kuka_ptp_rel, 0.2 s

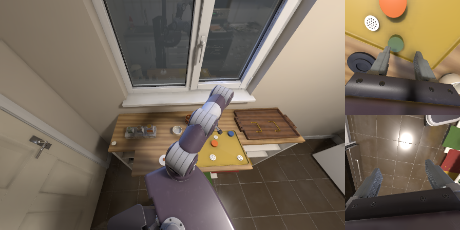R joints 60 22 29 102 0 27 -60, 239 -499 1082, 0 0 -100, 0 100 0, 94. L joints 29 62 10 91 -2 17 58, 422 393 932, -1 1 -100, -100 7 1, 52. Torso joints 891. Base. Head 67 52. Camera -27 69 1760, 25 57 -78, 92 -40 0

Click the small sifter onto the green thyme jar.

L: PTP_REL {A1 -4.88, A2 4.87, A3 -2.24, A4 -7.56, A5 0.67, A6 4.70, A7 -3.23}
